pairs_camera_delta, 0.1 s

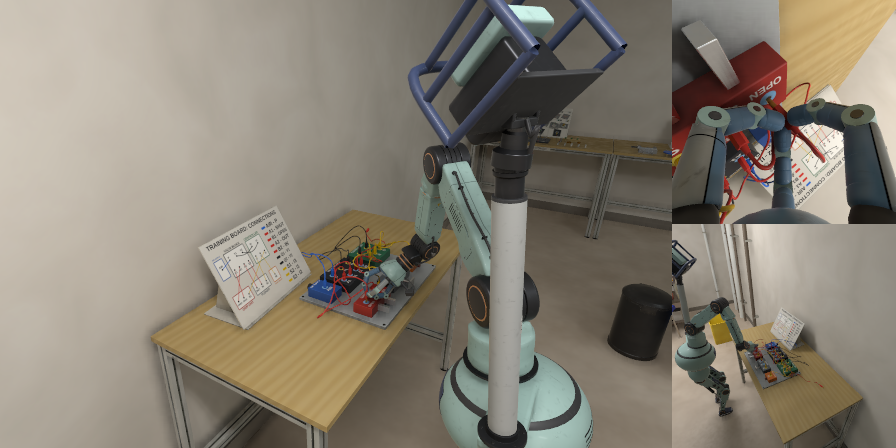R 104 234 1402, -75 66 10, -62 -62 -48, 7, tips 0 -8 131, 12 5 133, -11 5 133. Base. Camera 1661, 0 -92 -39

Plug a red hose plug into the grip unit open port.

position x=+0 y=+4 z=+2 grip=-7 thumb thumb_x=+0 thumb_y=-1 thumb_z=+1 index index_x=-3 index_y=+0 index_z=-2 middle middle_x=+4 middle_y=+0 middle_z=-2 | base forward=+0 left=+0 turn_left=+0.0
